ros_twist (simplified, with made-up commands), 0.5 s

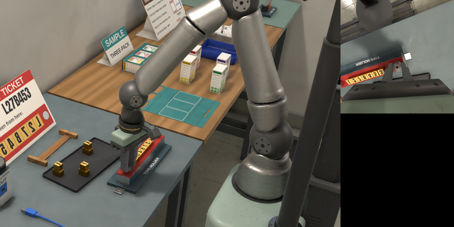R 395 133 72, 0 0 -100, 24 97 0, 23. Camera -136 1318 1006, 29 -81 -50, -92 -39 10

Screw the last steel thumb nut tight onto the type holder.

twist: {linear: {x: 0.005, y: -0.001, z: -0.007}, angular: {x: 0.00, y: 0.00, z: 0.00}}
gripper: {position: 0.001}
